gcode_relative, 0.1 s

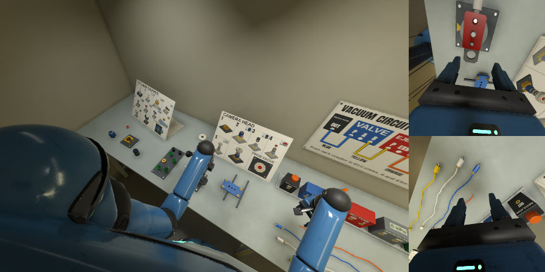R 436 -278 162, 0 0 -100, 71 70 0, 54. L 454 206 131, 0 4 -100, 99 -11 0, 73. Base. Camera 99 34 916, 57 28 -77, 44 -90 0

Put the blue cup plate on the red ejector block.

T2 G91 G1 X4.6 Y-24.9 Z-7.6 A0.9 B-0.1 C0.0 S72.8
